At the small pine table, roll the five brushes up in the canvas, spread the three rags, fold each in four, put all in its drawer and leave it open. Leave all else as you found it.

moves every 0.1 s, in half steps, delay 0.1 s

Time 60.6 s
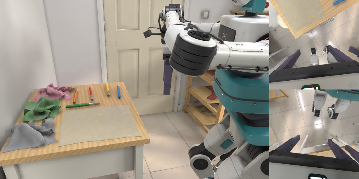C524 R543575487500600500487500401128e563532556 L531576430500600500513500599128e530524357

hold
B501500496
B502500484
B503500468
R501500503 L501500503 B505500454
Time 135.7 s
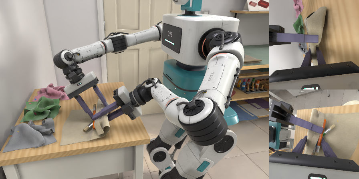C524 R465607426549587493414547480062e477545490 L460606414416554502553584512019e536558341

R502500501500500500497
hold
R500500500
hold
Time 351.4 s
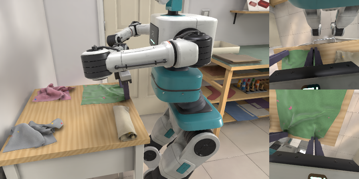C524 R481613513516598486481517597006e501541591 L489613478509598520523517404007e470540391

R500504507499500497520 L500498496500500500505
R499504509 L499498495
R498506511501500498507 L500500496500500500505
R498506511 L501500494
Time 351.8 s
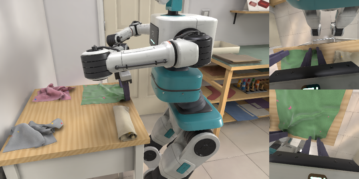C524 R481612514517598486481518597025e502540592 L489613477509598520523517404021e470540390

R498506511 L501500494
R498506511 L500500496
R499506509 L500498496
R500504507 L500498496
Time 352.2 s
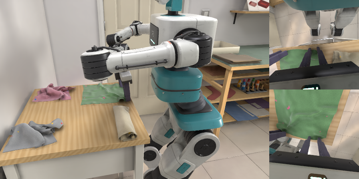C524 R480612516517598486481517597032e503540592 L490613476509598520523518404026e471540389

R500504507
R499496506 L499492497
R498486503 L498484499
R496474500 L496472500
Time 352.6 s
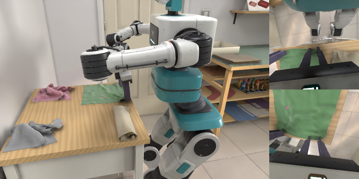C524 R480612517517598486481517597032e504540593 L490611475509598520523517404026e471540388

R492464498 L494464499
R490460497 L489462498
R488460497 L488464497
R484464500499496502500 L483466497498496499500
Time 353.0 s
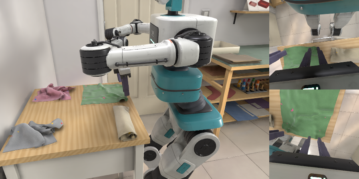C524 R478604517517598486481517597032e503538592 L488604474509598520523517404026e471536387

R477466500498492503500 L477468495498492499504
R466466498500488504500 L467466492498488499500
R456466499500484507500 L457466490497482501500
R448466501499478509500e477484488 L451466489495478501500e502468492
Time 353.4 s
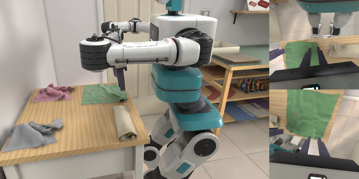C524 R472596517515598486473517595032e500536591 L482596473508598519530516406026e471532385

R442464503498474511500 L446464488495476501503
R440464503498472511500 L443464486495474501500
R440468503500472512503 L443468486496472502500
R441470504500472512500 L444470487495472504500
